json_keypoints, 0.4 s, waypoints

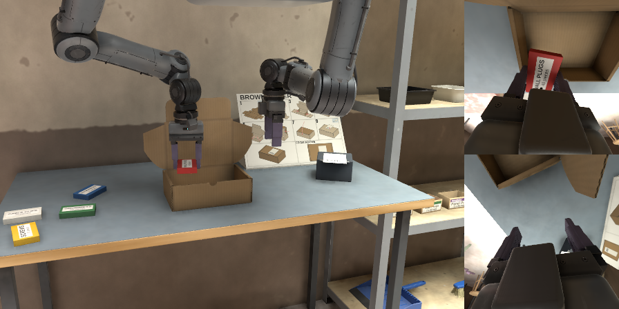R 394 -208 172, 0 0 -100, 98 -18 0, 91. L 366 70 123, 0 0 -100, -20 -98 0, 54. Base. Camera -779 305 467, 92 -30 -26, -31 -95 0
{"right": {"points": [394.2, -207.6, 292.2, 339.3, -197.6, 172.3, 448.7, -217.6, 172.1]}, "left": {"points": [366.5, 69.3, 243.3, 358.8, 33.3, 123.2, 373.9, 106.1, 123.5]}, "base": [0.0, 0.0, 0.000]}

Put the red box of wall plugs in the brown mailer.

{"right": {"points": [394.2, -207.8, 292.1, 339.3, -197.6, 172.3, 448.6, -217.6, 172.0]}, "left": {"points": [398.8, -36.3, 224.9, 398.4, -68.5, 104.9, 399.0, -3.7, 105.0]}, "base": [0.1, 0.0, 0.000]}
